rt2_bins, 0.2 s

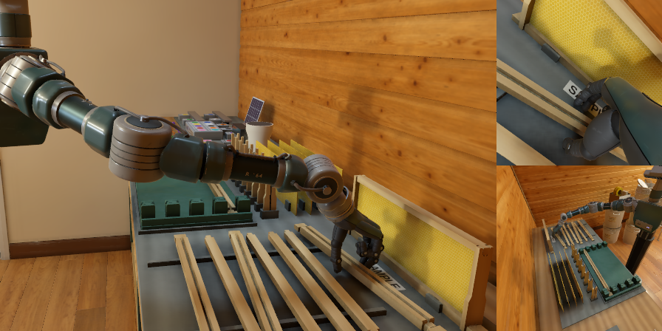R 596 -585 894, 0 3 -100, 99 -11 0, 52, tips 15 13 125, 23 80 126, 6 80 125, -10 41 66, -21 39 59. Base. Camera -34 -1239 1323, 48 84 -25, 87 -49 3

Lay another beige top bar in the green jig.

0 128 128 128 128 128 128 133 128 132 128 128 123 128 128 123 128 128 128 128 128 128 128 128 128 128
